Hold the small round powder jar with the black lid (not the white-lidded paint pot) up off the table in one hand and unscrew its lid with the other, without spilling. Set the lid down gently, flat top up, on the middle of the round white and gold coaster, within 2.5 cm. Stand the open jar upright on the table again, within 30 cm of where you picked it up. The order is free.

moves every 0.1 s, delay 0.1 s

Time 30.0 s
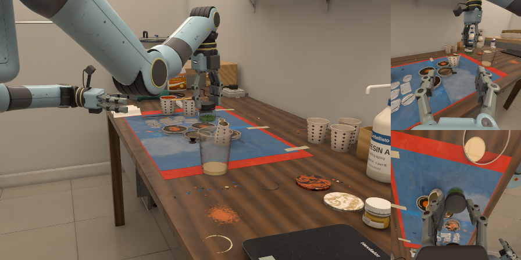C515 R502552507504600502416504446046e468521437 L447557533599503486486505401084e353535474

R457495527500519502500 L505498500496497498500
R456496526500518502500 L502499500
R456496525500518502500 L501499500500499500500
R458496525500518501500
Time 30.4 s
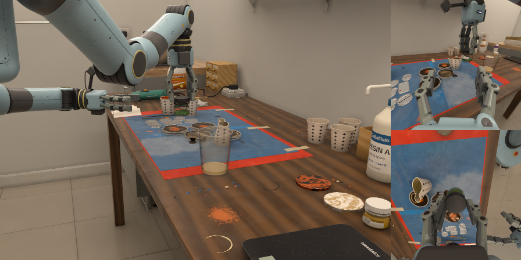C515 R484550519502600500404501472046e456517447 L449556533600500490490500400084e354536472

R461496524501517501500
R466497520501514501500
R472498516501511501500
R481498511501508500500
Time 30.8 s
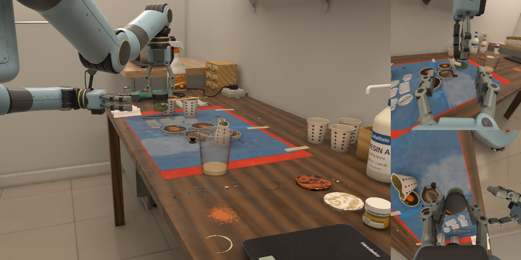C515 R468549528500600500400500495046e447511453 L449556533600500491491500400084e354536471

R488498508500505500500
R493499504500503500500
hold
R499499500
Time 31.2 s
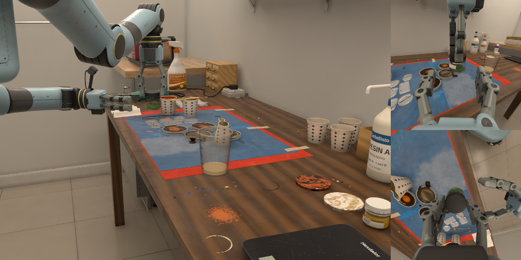C515 R463549532500600500400500502046e444507456 L449556533600500491491500400084e354536471

R500499500
hold
hold
L505502498500500499497
L511504496500500499492
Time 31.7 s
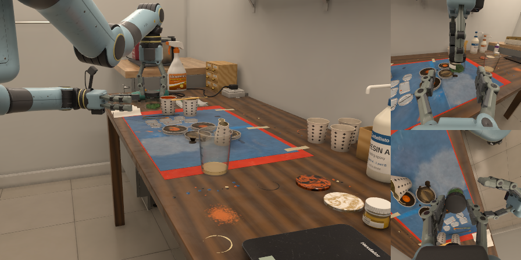C515 R463549532500600500400500502046e444507456 L450556533600500491491500400084e354536471

L519504496500500500500
L524504496500500500493
L526504496
L525502496500500501493
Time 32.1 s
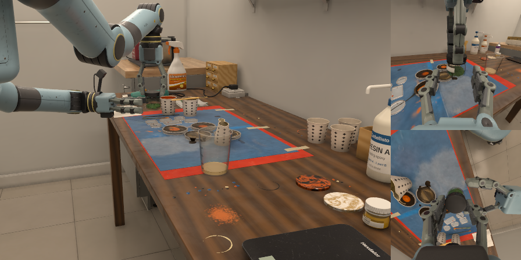C515 R463549532500600500400500502046e444508456 L458558532600499491491500400069e359533473

L519500497500500501500
L512500499
L505500500
hold
